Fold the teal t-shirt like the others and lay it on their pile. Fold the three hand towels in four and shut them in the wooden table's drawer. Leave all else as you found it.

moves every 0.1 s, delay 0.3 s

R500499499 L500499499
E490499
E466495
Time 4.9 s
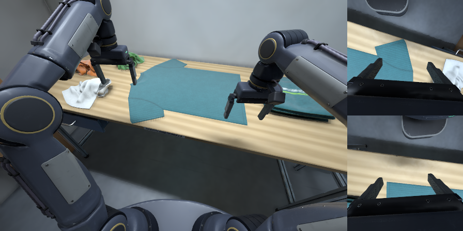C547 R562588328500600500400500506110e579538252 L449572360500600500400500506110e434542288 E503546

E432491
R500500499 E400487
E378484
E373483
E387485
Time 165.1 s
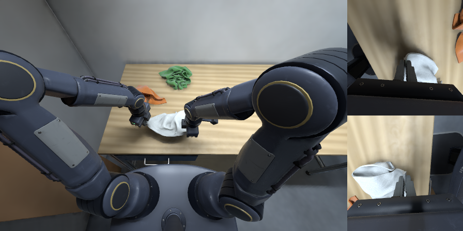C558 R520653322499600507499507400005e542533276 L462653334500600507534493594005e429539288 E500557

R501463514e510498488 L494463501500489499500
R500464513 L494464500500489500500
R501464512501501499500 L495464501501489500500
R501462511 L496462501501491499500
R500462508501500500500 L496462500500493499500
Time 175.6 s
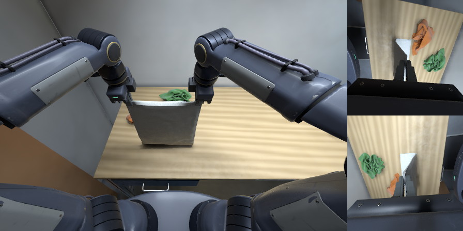C549 R524590341501597525498525403004e561533258 L459590342500597524502476597005e427535257 E500549

R500519480495500500500 L500518479495500500500
R500519479496500500500 L500518479495500500500
R500518479496500500500 L500519479496500500500
R500518479496500500500 L500518479496500500500
R500519479496500500500 L499518478496500500500
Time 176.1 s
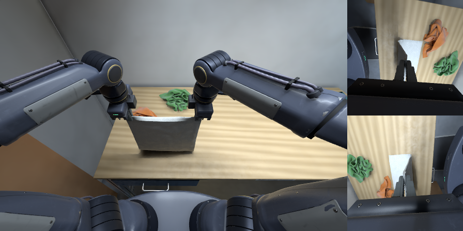C549 R523601330500599516498516401004e566534255 L458601330500599516502484599005e421537253 E500549

R501518479496500500500 L500518479496500500500
R501518478495500500500 L500519479496500500500
R500519479495500500500 L500519479495499501500
R500519479495500500500 L500518479495500500500
R500519479496500500500 L500518479496500500500
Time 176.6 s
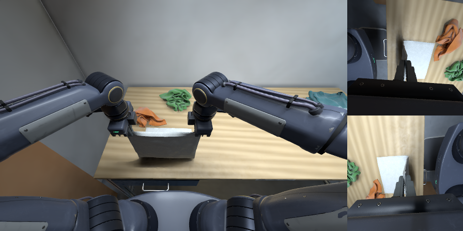C549 R523611319500600510498510400004e570534254 L458611320500600509502491600005e417539250 E500549

R500518479496500500500 L500518479496500500500
R500514483497500500500 L500514483497500500500e494503500
R500509488498500500500 L500510488497500500500
R500504494 L500505494
R501501498499500500500
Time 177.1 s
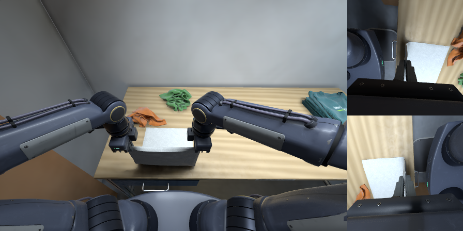C549 R523622308500600502498502400004e571535253 L458621309500600501501499600005e414540248 E500549

L500499499
hold
hold
E500506
E500523
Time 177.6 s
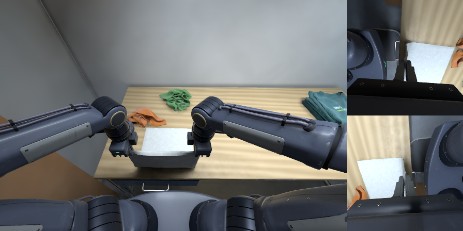C549 R523623306500600500498500400004e572535253 L458623307500600500501500600005e413540248 E500549

E500542
E500548
E500536
hold
hold
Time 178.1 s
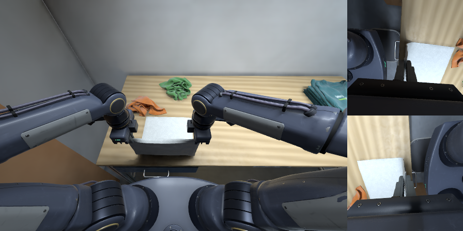C555 R523621308500600500498500400004e572533254 L458621308500600500501500600005e413538250 E500555

hold
hold
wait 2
R500502503498500500500 L500502503499500500500
R500505508497500500500e483496504 L501505508497500500500
R501508514495500500500e473495509 L501508514495500500500
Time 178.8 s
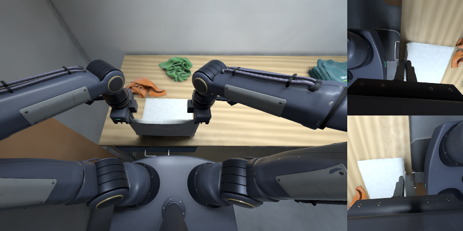C561 R523619309500600500498500400004e572531256 L458619310500600500501500600005e413536251 E500560

R501510518494500500500 L501510519494500500500
R501512520494500500500 L501511521494500500500
R501512521494500500500 L501512521494500500500
R501512520493500500500 L501513521494500500500
R500512519493500501500 L501513520494500500500
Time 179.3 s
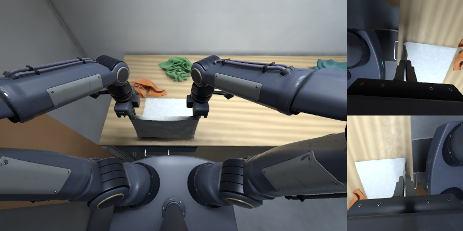C561 R523623316500600492498492400004e561529260 L458623317499600492502508600004e424532257 E500560

R500513520494500501500 L501513520494500500500
R501514519494500500500 L501513519494500500500
R501515519494500500500 L500514519494500500500
R501515518495500500500 L500514518495500500500
R501514518495500500500 L500514518495500500500e520512531
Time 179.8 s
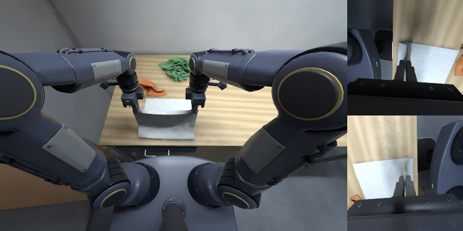C561 R523630327500598480498480402004e547531274 L459631328499598480502520598004e442530274 E500560

R501515518494500500500 L501515518494500500500
R501515519494500500500 L501515518494500500500
R500515518494500500500e487518528 L500515518494500500500
R500514517494500500500e488519527 L500515518494500500500
R501515518495500500500e490521528 L500515518494500500500
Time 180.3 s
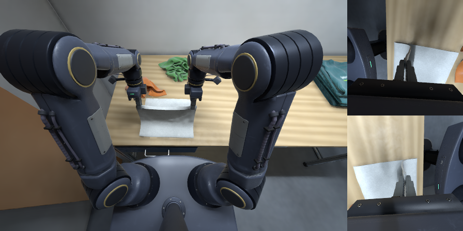C561 R524639337500595469498469405004e538538291 L459639339499595470502530595004e453536291 E500560

R501516518494500500500 L501515518495500500500
R501516516494501500500 L501516518495500500500
R501516516494500500500 L500516517494500500500
R501516516495500500500 L500516516494500500500
R500517516494500500500 L500516517494500500500
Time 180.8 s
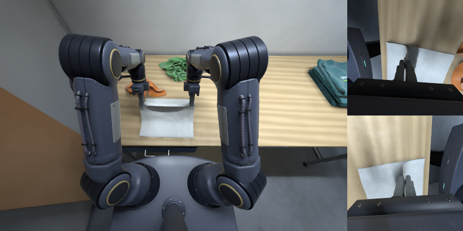C561 R524648347500591459498459409004e533548305 L459647349499591460502540591004e459547307 E500560

R500516515494500501500 L501516518494500500500
R501516515494500500500 L501516517494499500500
R501516516494500500500 L500516516494499500500
R500517515495500500500 L500517516495500500500
R501518515495500500500 L500518516495500500500
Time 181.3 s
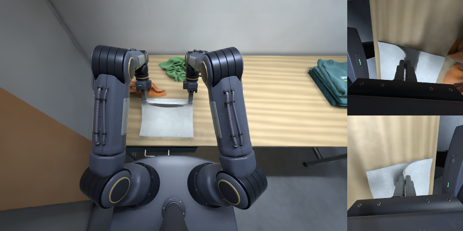C561 R524657356499586449499449414004e532563318 L460656359499586449502551586004e461562320 E500560

R501518515495500500500 L501518515495500500500
R501518514495500500500 L501518514495500500500
R501515510496500500500 L501515511496500500500
R500510506 L500510507
R500504502499501500500 L500504503499500500500
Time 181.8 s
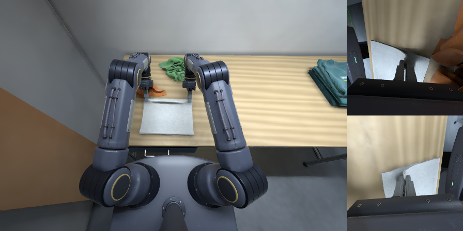C561 R525666365499581441499441419004e532581329 L460666368499581441501559581004e460580331 E500560

hold
hold
hold
R500496500500499501520 L500496499500500500520
R500493501 L500493500
